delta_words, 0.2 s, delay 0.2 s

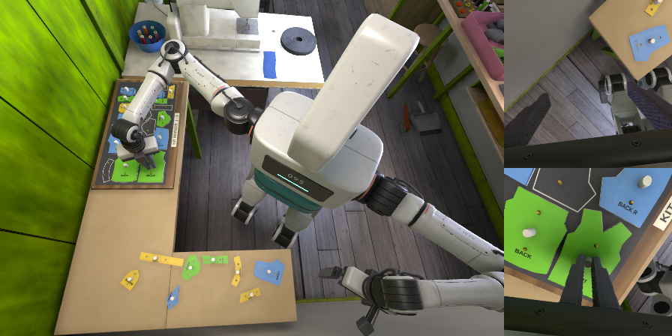R -334 921 402, 0 100 0, 94 0 34, 12. L 335 758 -36, 0 100 0, -86 0 51, 128. Base. Camera 958, 8 91 40, 100 -9 0

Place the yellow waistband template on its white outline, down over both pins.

R up 2 open 14 L right 0 B500500500
